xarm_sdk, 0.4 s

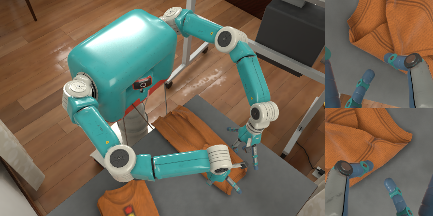R 580 -110 859, -1 21 -98, 0 -98 -21, 27, tips 0 -20 123, 96 0 108, 0 20 123, -91 0 113. L 589 38 860, -5 -20 -98, -43 -88 20, 23, tips 0 19 123, 94 0 110, 0 -18 123, -94 0 111. Base. Camera 703 -545 1841, -39 44 -81, 75 66 0
right.set_servo_cartesian([580.0, -110.3, 858.7, -167.7, 0.5, 0.1])
right.set_gripper_position(179)
right.move_thumb(0.0, -19.8, 123.2)
right.move_index(96.1, 0.0, 108.3)
right.move_middle(0.0, 20.2, 123.4)
right.move_ring(-91.1, 0.0, 113.0)
left.set_servo_cartesian([588.9, 38.3, 859.7, 168.3, -2.7, -25.6])
left.set_gripper_position(158)
left.move_thumb(0.0, 18.8, 123.3)
left.move_index(94.4, 0.0, 110.2)
left.move_middle(0.0, -18.1, 122.8)
left.move_ring(-93.9, 0.0, 110.6)
base.move(0.0, 0.0, 0.0)

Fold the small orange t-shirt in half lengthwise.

right.set_servo_cartesian([611.6, -110.2, 831.2, -167.9, 0.2, 1.1])
right.set_gripper_position(178)
right.move_thumb(0.0, -20.5, 123.0)
right.move_index(96.1, 0.0, 108.2)
right.move_middle(0.0, 20.1, 123.4)
right.move_ring(-94.8, 0.0, 109.5)
left.set_servo_cartesian([618.4, 29.1, 831.7, 168.0, -3.1, -26.6])
left.set_gripper_position(160)
left.move_thumb(0.0, 19.1, 123.1)
left.move_index(96.9, 0.0, 107.8)
left.move_middle(0.0, -18.4, 123.0)
left.move_ring(-97.0, 0.0, 107.6)
